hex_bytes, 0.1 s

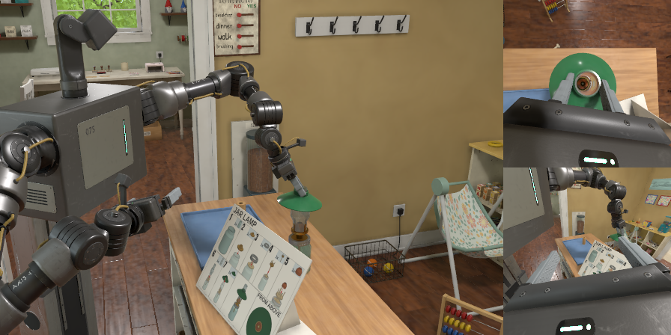R -232 471 1092, 24 7 97, 93 -31 -20, 110. L 157 629 1524, 52 85 2, 4 0 -100, 48. Camera 1712, 0 34 94, 100 1 0

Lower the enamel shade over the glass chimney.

8008008008008008000007DD80083B800800800A82
